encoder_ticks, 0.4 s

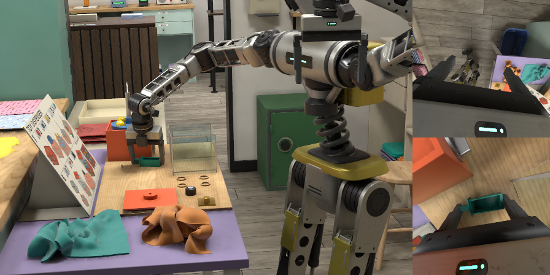R joints 54 76 -79 88 -108 78 144, 353 -509 29, -16 -20 -97, -79 62 0, 88. L joints 169 67 -140 93 -63 114 -103, 340 420 444, 0 0 -100, 84 -54 0, 110. Torso joints 476. Base. Camera 1163 1461 697, -45 -85 -27, -88 47 -4
2666,2913,1148,3052,823,2933,3689,88,3969,2805,459,3105,1332,3351,878,110,476,0,0,2048

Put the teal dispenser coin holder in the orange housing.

2722,2965,1197,3119,849,3038,3678,78,3970,2805,459,3105,1332,3351,878,110,476,0,0,2048
